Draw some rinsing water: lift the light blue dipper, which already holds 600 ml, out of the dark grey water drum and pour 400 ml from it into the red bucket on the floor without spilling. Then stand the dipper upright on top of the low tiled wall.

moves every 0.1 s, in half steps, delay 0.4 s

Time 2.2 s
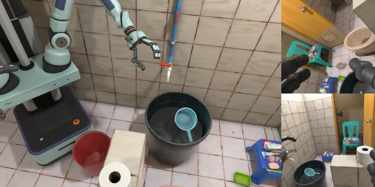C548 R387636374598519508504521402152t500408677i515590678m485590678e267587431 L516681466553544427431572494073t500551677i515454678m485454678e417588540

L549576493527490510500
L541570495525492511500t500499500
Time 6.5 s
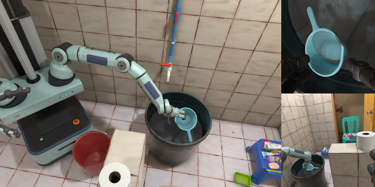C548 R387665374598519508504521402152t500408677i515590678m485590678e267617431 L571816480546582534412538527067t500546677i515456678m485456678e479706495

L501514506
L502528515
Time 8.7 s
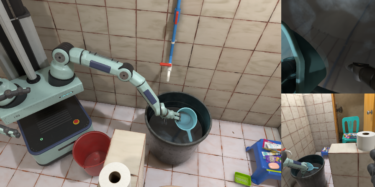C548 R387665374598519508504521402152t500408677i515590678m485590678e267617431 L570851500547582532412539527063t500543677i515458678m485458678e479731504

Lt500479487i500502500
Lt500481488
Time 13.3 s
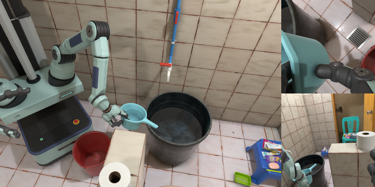C548 R387665374598519508504521402152t500408677i515590678m485590678e267617431 L470788442539592507426535442000t500489658i515467680m485472679e449647482

L415526433500482496500
L418526429500484496500e449544428
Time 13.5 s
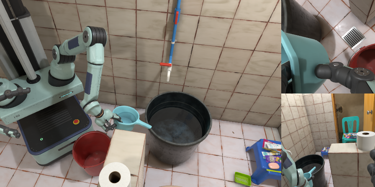C548 R387665374598519508504521402152t500408677i515590678m485590678e267617431 L460790436538592510433535435000t500489658i515466680m485472679e445650473

L420528428498486497500e450546434
L420528428498486497500e443544436
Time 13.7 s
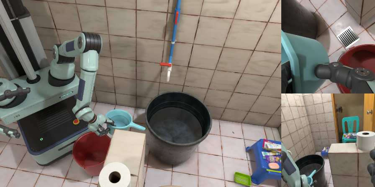C548 R387665374598519508504521402152t500408677i515590678m485590678e267617431 L450793430538592512438535430000t500489658i515466680m485472679e440653464

L420528428498486497500e436544440
L421530430496486498500e436546445
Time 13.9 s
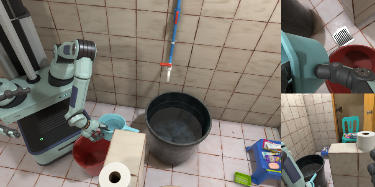C548 R387665374598519508504521402152t500408677i515590678m485590678e267617431 L441797422538592514443535425000t500488658i515466680m485472679e434657455

L421532430495486499500e437548451
L421532430495486499500e439550454
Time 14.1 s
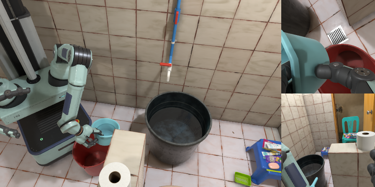C548 R387665374598519508504521402152t500408677i515590678m485590678e267617431 L433800415538592514448534422000t500489658i515467680m485472679e429662448

L425536434493488500500e443550461
L435538443489490502500e453546470
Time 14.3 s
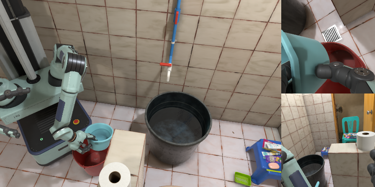C548 R387665374598519508504521402152t500408677i515590678m485590678e267617431 L424803407537592515452533418000t500489658i515467680m485472679e423667442

L449536455490492503500e465538479
L464526470494494501500e476526486
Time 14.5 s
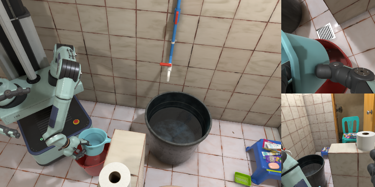C548 R387665374598519508504521402152t500408677i515590678m485590678e267617431 L416807400537592514457530415000t500489658i515466680m485472679e417672436

L478514482496498500500e486516492
L492506493500500500500e494508497
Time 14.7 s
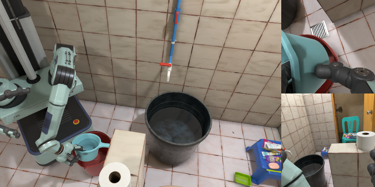C548 R387665374598519508504521402152t500408677i515590678m485590678e267616431 L408811392536593513461528412000t500489658i515466680m485472679e411678432

L499498498e498500501
Le498498501
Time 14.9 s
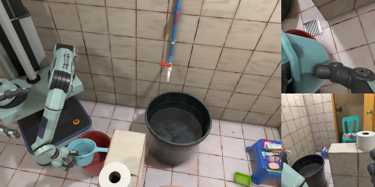C548 R387666374598519508504521402152t500408677i515590678m485590678e267617431 L402816387534594510464523410000t500488658i515466680m485472679e407682429

hold
hold
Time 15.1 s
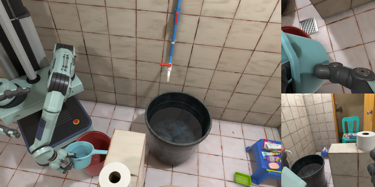C548 R387665374598519508504521402152t500408677i515590678m485590678e267617431 L399818385533594508465520409000t500488658i515466680m485472679e405684428

hold
hold
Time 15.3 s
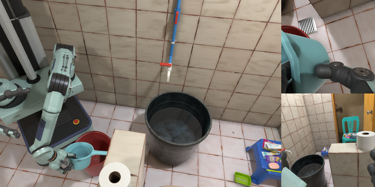C548 R387665374598519508504521402152t500408677i515590678m485590678e267617431 L399819385533594508465520408000t500489658i515467680m485472679e405685428

hold
hold
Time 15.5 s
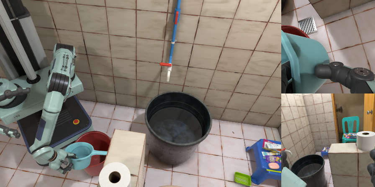C548 R387665374598519508504521402152t500408677i515590678m485590678e267617431 L399818385533594508465520408000t500489658i515466680m485472679e405684428

L500496500506500499500
hold
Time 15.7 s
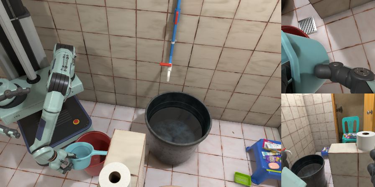C548 R387665374598519508504521402152t500408677i515590678m485590678e267617431 L399818385533594508465520408000t500489658i515466680m485472679e405684428

hold
hold
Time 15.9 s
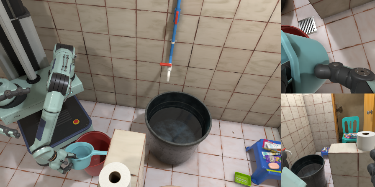C548 R387665374598519508504521402152t500408677i515590678m485590678e267617431 L399818385533594508465520408000t500488658i515466680m485472679e405684428

hold
hold
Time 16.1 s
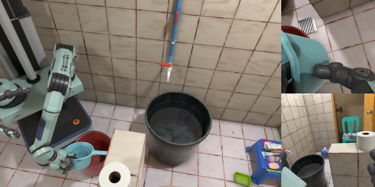C548 R387665374598519508504521402152t500408677i515590678m485590678e267617431 L399818385533594508465520409000t500488658i515466680m485472679e405685428

hold
hold
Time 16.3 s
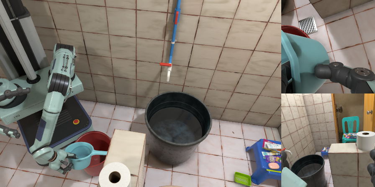C548 R387665374598519508504521402152t500408677i515590678m485590678e267617431 L399818385532594509465520409000t500489658i515466680m485472679e405685428

hold
hold
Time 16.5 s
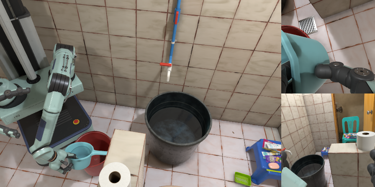C548 R387665374598519508504521402152t500408677i515590678m485590678e267617431 L399818385532594509465520409000t500489658i515466680m485472679e405685428

hold
hold
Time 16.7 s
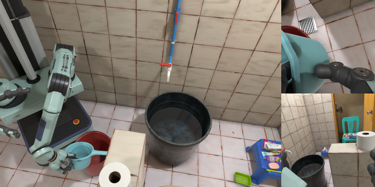C548 R387665374598519508504521402152t500408677i515590678m485590678e267617431 L399818385532594509465520409000t500489658i515466680m485472679e405685428

hold
hold
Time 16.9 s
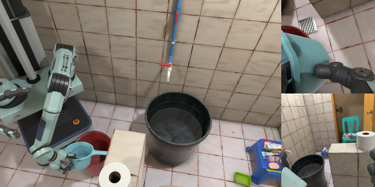C548 R387665374598519508504521402152t500408677i515590678m485590678e267617431 L399818385533594509465520409000t500489658i515466680m485472679e405685428

hold
hold
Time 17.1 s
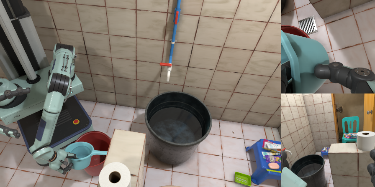C548 R387665374598519508504521402152t500408677i515590678m485590678e267617431 L399818385532594509465520409000t500488658i515466680m485472679e405685428

hold
hold
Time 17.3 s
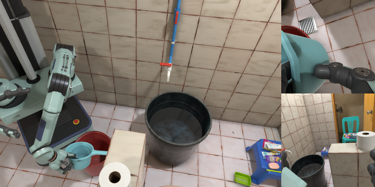C548 R387665374598519508504521402152t500408677i515590678m485590678e267617431 L399818385532594509465520409000t500488658i515466680m485472679e405685428

hold
hold
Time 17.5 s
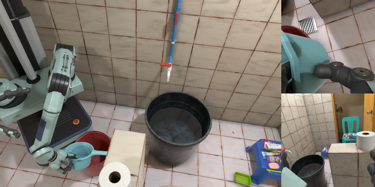C548 R387665374598519508504521402152t500408677i515590678m485590678e267617431 L399818385532594509465520409000t500489658i515466680m485472679e405685428

hold
hold
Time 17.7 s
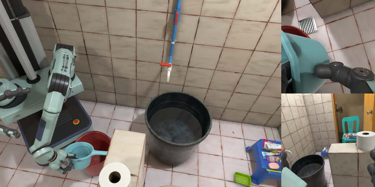C548 R387665374598519508504521402152t500408677i515590678m485590678e267617431 L399818385532594509465520409000t500489658i515466680m485472679e405685428

hold
hold
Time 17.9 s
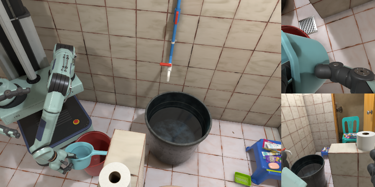C548 R387665374598519508504521402152t500408677i515590678m485590678e267617431 L399818385532594509465520409000t500489658i515466680m485472679e405685428

hold
hold
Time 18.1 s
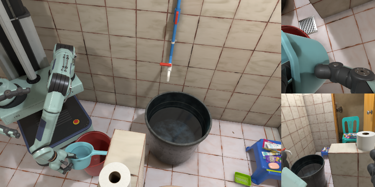C548 R387665374598519508504521402152t500408677i515590678m485590678e267617431 L399818385532594509465520409000t500488658i515466680m485472679e405685428

L507486508497500499500
L514476513493500500500
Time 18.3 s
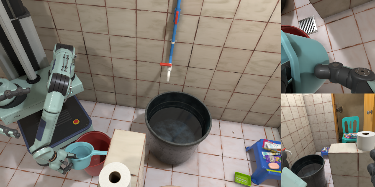C548 R387665374598519508504521402152t500408677i515590678m485590678e267617431 L399818385532594509465520409000t500488658i515466680m485472679e405685428

L514472513488500503500
L506474510486500504500
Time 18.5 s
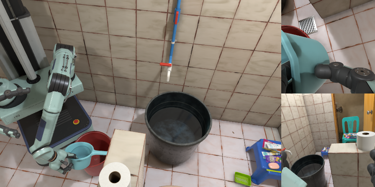C548 R387665374598519508504521402152t500408677i515590678m485590678e267617431 L399818385532594509465520409000t500489658i515466680m485472679e405685428

L502478508487500501500
L502480508489500502500
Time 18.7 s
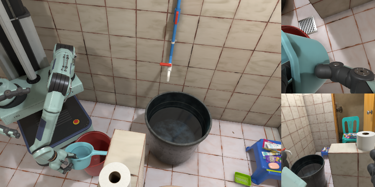C548 R387666374598519508504521402152t500408677i515590678m485590678e267617431 L399818385532594507465519408000t500489658i515466680m485472679e406683429

L500484507491500501500
L502486508493498500500
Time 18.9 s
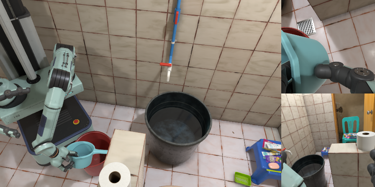C548 R387665374598519508504521402152t500408677i515590678m485590678e267617431 L401815386531595502464513407000t500489658i515466680m485472679e407678431

L500488507494500501500
L502486508494500501500
